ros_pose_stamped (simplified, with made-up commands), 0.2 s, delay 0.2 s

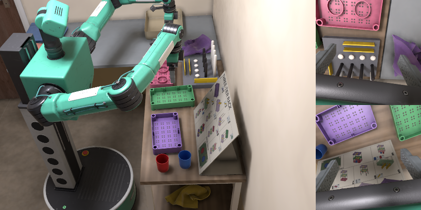R 579 50 334, 0 0 -100, 0 100 0, 110. L 503 518 279, 0 0 -100, 0 100 0, 110. Base. Camera 751 -1177 1269, -15 72 -67, 99 15 -7
right_pose: {position: {x: 0.5791, y: 0.0502, z: 0.3344}, orientation: {x: -0.001, y: -1.000, z: 0.001, w: 0.002}}
right_gripper: {position: 0.1100}
left_pose: {position: {x: 0.5027, y: 0.5176, z: 0.2786}, orientation: {x: 0.000, y: -1.000, z: 0.001, w: 0.002}}
left_gripper: {position: 0.1100}
base: {forward: 0.0000, left: 0.0000, turn_left: 0.000}

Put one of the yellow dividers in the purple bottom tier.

right_pose: {position: {x: 0.5771, y: 0.0501, z: 0.3356}, orientation: {x: 0.000, y: -1.000, z: 0.000, w: 0.001}}
left_pose: {position: {x: 0.5009, y: 0.5175, z: 0.2796}, orientation: {x: 0.000, y: -1.000, z: 0.000, w: 0.001}}
base: {forward: 0.0656, left: 0.0154, turn_left: 0.000}
